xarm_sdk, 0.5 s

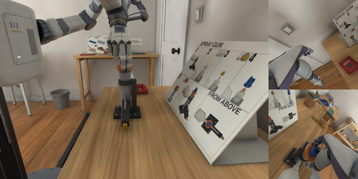R 489 -58 185, 0 0 -100, 11 -99 0, 59, tips 15 9 125, 24 84 126, 6 83 126, -10 41 61, -22 40 55. L 537 321 378, 0 0 -100, -100 0 0, 96, tips 15 12 123, 21 -106 124, 4 -106 125, -13 -107 122, -28 -104 102. Camera 505 -605 276, 3 95 -31, 100 -3 -1
right.set_servo_cartesian([489.1, -57.5, 184.6, -180.0, 0.3, 6.4])
right.set_gripper_position(524)
right.move_thumb(14.6, 9.4, 124.7)
right.move_index(23.8, 83.8, 125.6)
right.move_middle(6.2, 83.4, 125.6)
right.move_ring(-9.8, 40.7, 60.7)
right.move_little(-21.8, 39.6, 55.4)
left.set_servo_cartesian([536.9, 321.2, 378.1, 179.9, 0.0, -89.9])
left.set_gripper_position(850)
left.move_thumb(15.1, 12.0, 123.1)
left.move_index(21.1, -105.6, 124.2)
left.move_middle(4.0, -106.2, 125.3)
left.move_ring(-12.5, -106.9, 121.5)
left.move_little(-28.1, -104.4, 102.2)

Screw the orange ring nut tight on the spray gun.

right.set_servo_cartesian([490.2, -58.2, 184.3, -180.2, 0.0, 58.1])
right.set_gripper_position(509)
right.move_thumb(14.4, 9.9, 124.7)
right.move_index(23.8, 82.8, 125.6)
right.move_middle(6.2, 83.8, 125.5)
right.move_ring(-9.7, 40.2, 65.1)
right.move_little(-20.8, 38.6, 59.3)
left.set_servo_cartesian([536.8, 321.2, 378.1, 180.0, 0.0, -89.9])
